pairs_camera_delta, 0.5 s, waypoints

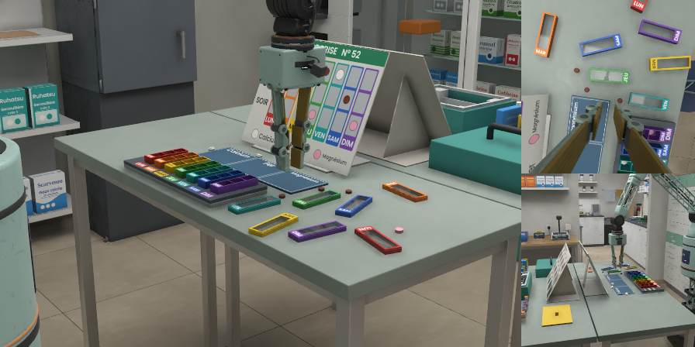R 64 -33 1657, -1 96 29, -79 17 -59, 28. Base. Camera 546, -1 -95 -30

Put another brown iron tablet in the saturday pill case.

position x=+68 y=+4 z=+16 rotation rx=+0.4 ry=+0.5 rz=-0.8 | base forward=+0 left=+0 turn_left=+0.0
